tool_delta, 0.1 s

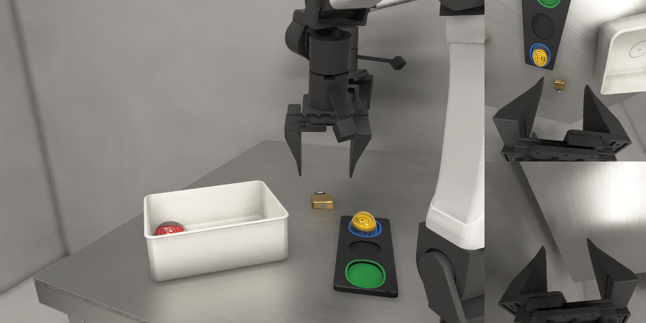R 284 217 1013, 2 100 3, -57 3 -82, 75. L 117 221 603, 2 97 24, -99 -2 16, 73. Camera 338, -2 32 95, 100 5 0

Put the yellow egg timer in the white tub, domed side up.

L491468511501500503501
